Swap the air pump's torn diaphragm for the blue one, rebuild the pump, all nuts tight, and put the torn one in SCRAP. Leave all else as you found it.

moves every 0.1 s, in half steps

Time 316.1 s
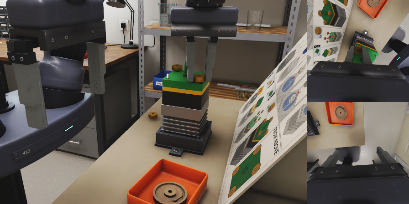C522 R475535330500600500463500407110e399457342 L522538372500600500400500507021e478468435

L498500501500612500500
L498500501500614500500e515506507
L498500501500614500500
L498500501500612500500
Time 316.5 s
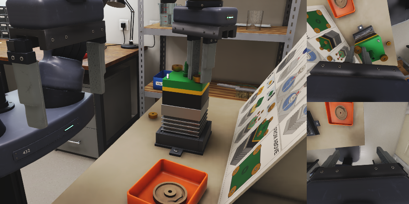C522 R475534330500600500463500407110e399457342 L523538372500600500448500586021e481469438

L496500501500612500500
L496500501500600500500
L496500501500586500500
L496500501500566500500
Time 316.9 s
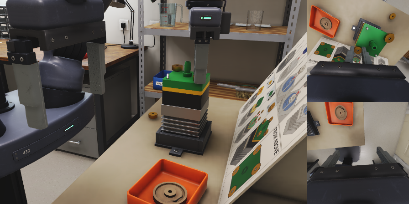C522 R475535330500600500463500407110e399457342 L523538371500600500515500599021e485471440

L496500501500548500500
L496500501500530500500
hold
hold
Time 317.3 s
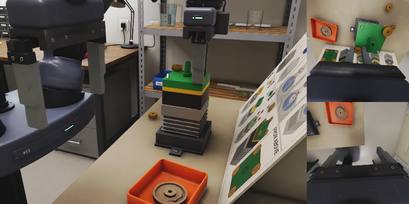C522 R475534330500600500463500407110e399457342 L522538371500600500532500595021e485472440

L496500501500502500513
hold
hold
hold
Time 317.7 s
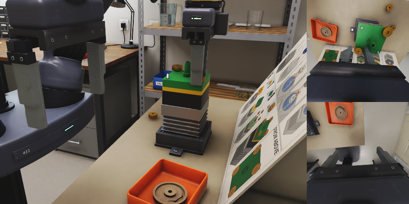C522 R475534330500600500463500407110e399457342 L522539371500600500532500595034e485472441

L501498502
hold
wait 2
L498494501
L498488501
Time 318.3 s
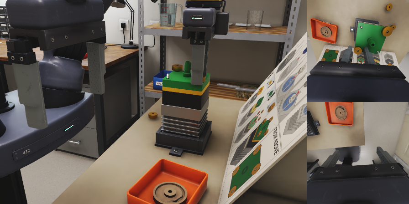C522 R475534330500600500463500407110e399457342 L522538371500600500532500595034e485472440

L498480501
L497474503500494500500
L495456510500464500500
L489440521500428500500
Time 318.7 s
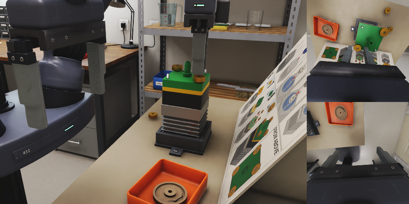C522 R475535330500600500463500407110e399457342 L522532372500600500521500598034e484470441

L472454546498406501500
L457476575498392501500
L451492588500388500500
L449498589501388502500
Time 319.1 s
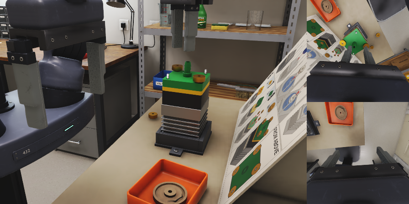C522 R475534330500600500463500407110e399457342 L514526386500600500446501584034e473461453

L451508588501388502500
L454520585501388502500
L457542575500388500500
L463562562500388500500
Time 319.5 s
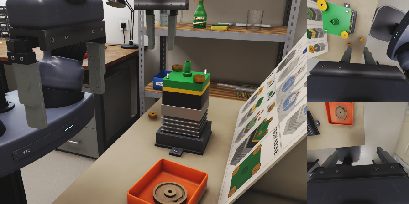C522 R475534330500600500463500407110e400457342 L504531404500600499401500516034e461455468

L475580541501388502500
L487592522501386502500
L495596508501386502500
L497596503500392500500
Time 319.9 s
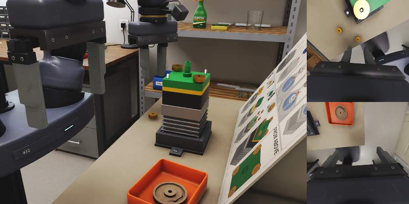C522 R475535330500600500463500407110e400457342 L501550410500600500424500436034e461455467

L499590503500414500500
L499580503500438500500
L498554501500468500500
L498530501499490498500
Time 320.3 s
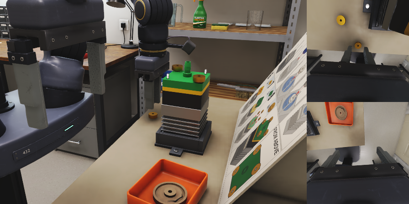C522 R475535330500600500463500407110e400457342 L501567410500600500461500408034e466457457

L498514501
hold
hold
hold
hold
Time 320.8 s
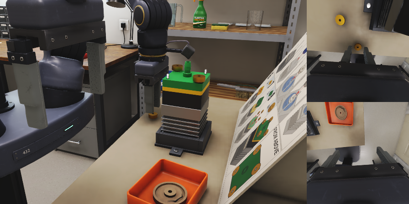C522 R475534330500600500463500407110e400457342 L501570410500600500463500407034e467457456

L500512500
L500526500e509508478
L501526502
L499516503500500500466
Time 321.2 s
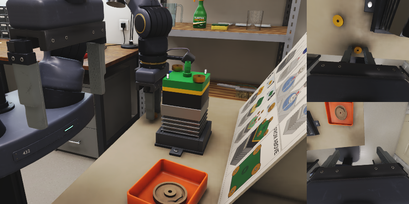C522 R475535330500600500463500407110e400457342 L501574410500600500463500407034e468459453

L498508501
hold
hold
hold
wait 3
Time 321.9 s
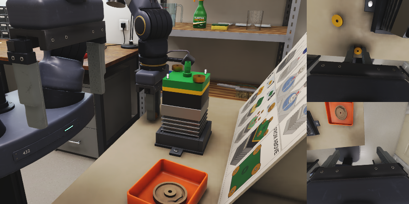C522 R475534330500600500463500407110e399457342 L501575410500600500463500407023e469459453

L498484501
L498468501
L498442501
L500418500
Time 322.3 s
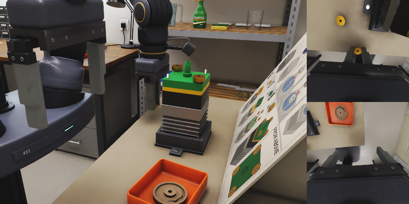C522 R475534330500600500463500407110e399457342 L501566410500600500463500407023e465457457

L502398499500496500500
L505386496500486500500
L508388493501450502500
L511400490501410502500
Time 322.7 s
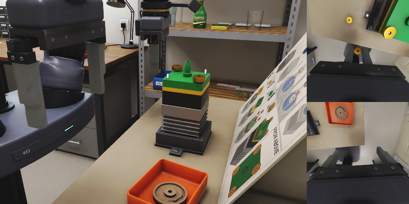C522 R475534330500600500463500407110e400457342 L503542408500600500489500401023e458454466

L517406483500392500500
L524410478500388500500
L536422470500388500500
L547438459500390500500
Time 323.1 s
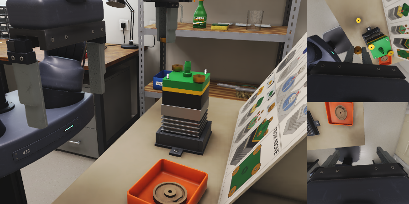C522 R475534330500600500463500407110e400457342 L509523403500600500568500426023e457454462

L559460446500388500500
L568486441500390500500
L568512441500390500500
L558528449499396498500
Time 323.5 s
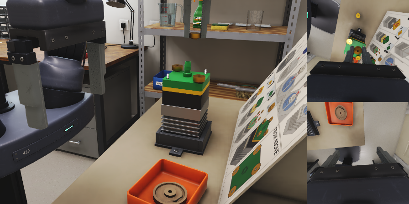C522 R475535330500600500463500407110e400457342 L524522390499600500600501502023e463458442

L539550467499424498500
L518566485499460498500
L507556495499482498500
L500534500
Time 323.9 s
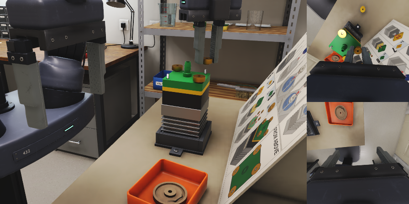C522 R475534330500600500463500407110e399457342 L528534386500600500595500530023e467463434

L499514503
hold
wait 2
L498500501
L498502501
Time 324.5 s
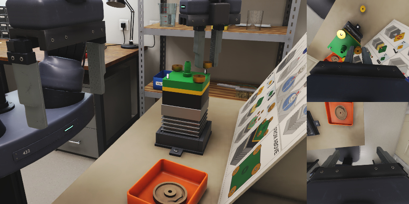C522 R475534330500600500463500407110e399457342 L528535386500600500595500530023e467463433

L498504501
L499508503
L499510503
L499508503
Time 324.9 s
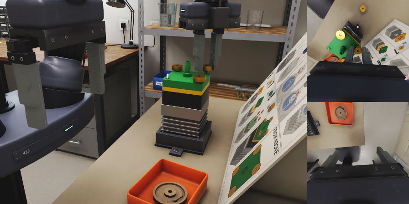C522 R475535330500600500463500407110e399457342 L528537386500600500595500530023e467463433

hold
hold
hold
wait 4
L499498503500548500500
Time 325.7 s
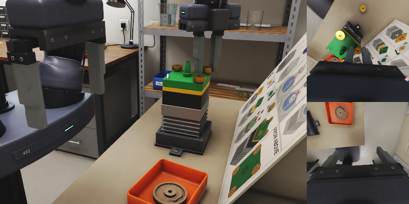C522 R475535330500600500463500407110e399457342 L528538386500600500597500525023e467463433

L499498503500598500500
L499498503500614500500
L499498503500616500500
L499498503500614500500
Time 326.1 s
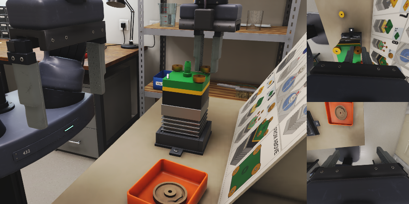C522 R475535330500600500463500407110e399457342 L528538386500600500582500443023e471463438

L497498503500614500500
L497498503500616500500
L497498503500616500500
L497498503500616500500
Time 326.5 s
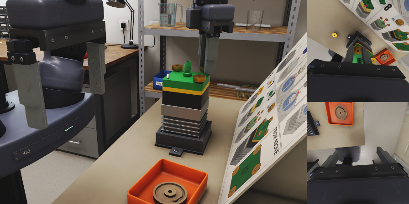C522 R475535330500600500463500407110e399457342 L529538386500600500507500400023e475464442

L497498503500618500500
L497498503500614500500
L497498503500614500500
L497498503500616500500
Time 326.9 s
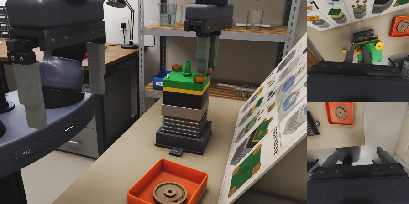C522 R475535330500600500463500407110e399457342 L528538386500600500427500431023e478466445

L497498503500616500500
L498498505500614500500
L498498505500616500500
L498498505502616499500
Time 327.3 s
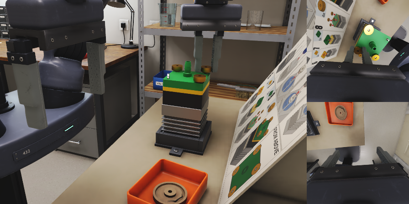C522 R475535330500600500463500407110e399457342 L528538386500600500401500512023e482467449

L499498503502614499500
L499498503500616500500
L499498503500616500500
L499498503500616500500
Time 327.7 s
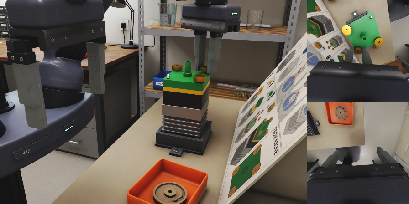C522 R475534330500600500463500407110e399457342 L528538386500600500447500585023e486470451

L499498503500616500500
L501498502500614500500
L501498502500608500510
L501498502499568498508
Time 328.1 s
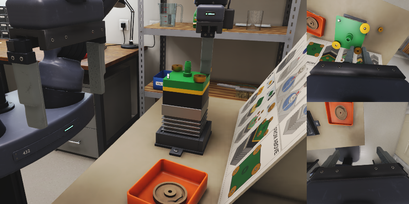C522 R475534330500600500463500407110e399457342 L528538386499600500518500598023e489472454

hold
hold
L497500499500492500500
L497500499500454500500
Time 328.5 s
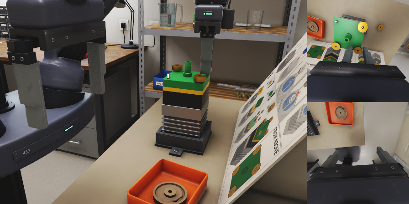C522 R475535330500600500463500407110e399457342 L528538386500600500522500598031e489472454

L496498501500412500500
L497498503500392500500
L498500501500390500500
L498500501500388500500
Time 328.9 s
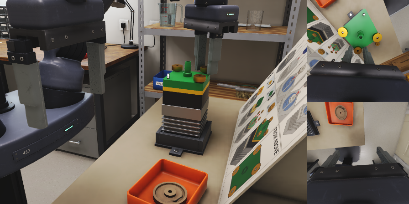C522 R475534330500600500463500407110e399457342 L528538386500600500454500589031e486470452

L498498501500388500500
L498498501500390500500
L498498501500388500500
L499498503500392500500
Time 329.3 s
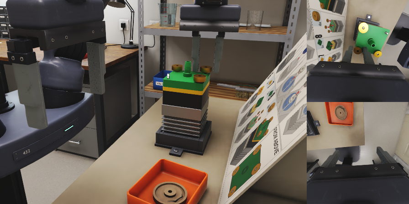C522 R475534330500600500463500407110e399457342 L528538386500600500401500513031e483468449

L499498503500390500500
L498498501500390500500
L498498501500386500500
L498498501500390500500
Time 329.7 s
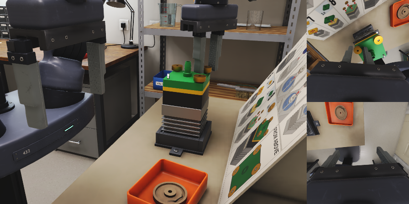C522 R475535330500600500463500407110e399457342 L528538386500600500425500434031e479466446

L498498501500390500500
L498500501500392500500
L499500503499390498500
L499498503499388498500
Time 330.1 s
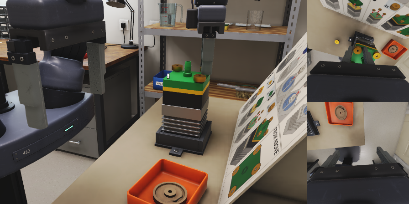C522 R475535330500600500463500407110e399457342 L528538386500600500487500401031e475464443

L499498503500388500500
L498500501498386501500
L498498501498390501500
L498498501500390500500
